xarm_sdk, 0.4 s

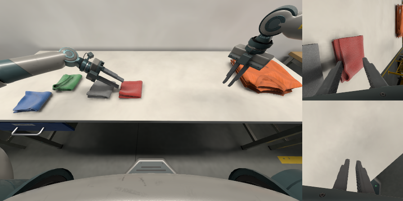R 527 -402 931, 0 0 -100, -82 -58 0, 18. L 592 195 866, 1 -76 -64, 1 -64 76, 55. Base. Head 0 52. Camera 130 0 1288, 61 0 -79, 0 -100 0
right.set_servo_cartesian([526.6, -402.3, 931.4, -180.0, 0.1, -54.7])
right.set_gripper_position(118)
left.set_servo_cartesian([591.7, 195.1, 866.4, 130.1, -0.1, 0.6])
left.set_gripper_position(366)
base.move(0.0, 0.0, 0.0)
head.move(0.0, 52.0)

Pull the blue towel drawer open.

right.set_servo_cartesian([526.8, -402.4, 931.3, -179.9, 0.2, -54.7])
left.set_servo_cartesian([591.5, 218.0, 893.2, 130.1, 0.0, 0.6])
base.move(0.0, -0.1, 0.0)
